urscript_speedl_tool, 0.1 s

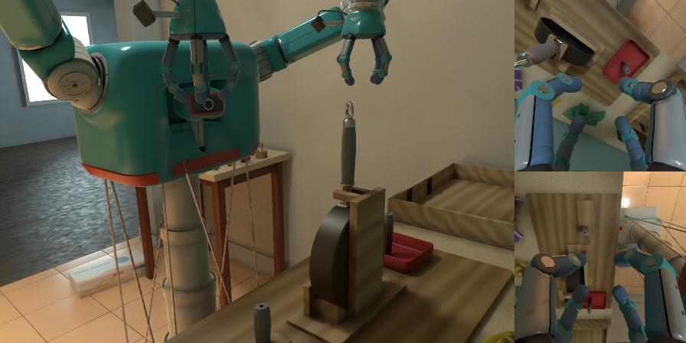R -82 50 628, -1 100 1, -3 -1 100, 45, tips 0 -29 123, 29 0 123, 0 29 123, -29 0 123. L 207 52 856, 0 100 -1, -60 1 80, 56, tips 0 34 123, 35 0 123, 0 -35 123, -34 0 123. Base. Camera 500, -1 26 96, 100 4 0

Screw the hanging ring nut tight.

speedl(in_tool([0.000, 0.000, 0.000, 0.00, 0.00, 0.00]), a=5) # right
rq_move(165) # right
set_thumb([0.000, 0.000, 0.000]) # right
set_index([0.000, 0.000, 0.000]) # right
set_middle([0.000, 0.000, 0.000]) # right
set_ring([0.000, 0.000, 0.000]) # right
speedl(in_tool([-0.192, 0.104, -0.010, 0.00, 0.00, 0.00]), a=5) # left
rq_move(142) # left
set_thumb([0.000, 0.000, 0.000]) # left
set_index([0.000, 0.000, 0.000]) # left
set_middle([0.000, 0.000, 0.000]) # left
set_ring([0.000, 0.000, 0.000]) # left
set_base([0.000, 0.000, 0.00])
